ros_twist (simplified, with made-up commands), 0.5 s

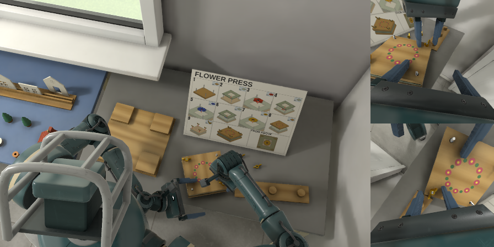R 413 -158 65, 0 -1 -100, 21 98 -1, 45. L 318 -111 60, 68 -57 -46, -66 -75 -4, 110. Base. Camera 24 -275 1358, 35 25 -90, 59 -81 0

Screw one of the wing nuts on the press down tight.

right_twist: {linear: {x: 0.001, y: 0.000, z: 0.000}, angular: {x: 0.02, y: 0.02, z: 2.03}}
right_gripper: {position: 0.045}
left_twist: {linear: {x: 0.000, y: 0.000, z: 0.000}, angular: {x: 0.00, y: 0.00, z: 0.00}}
left_gripper: {position: 0.109}
cmd_vel: {linear: {x: 0.000, y: 0.000}, angular: {z: 0.000}}
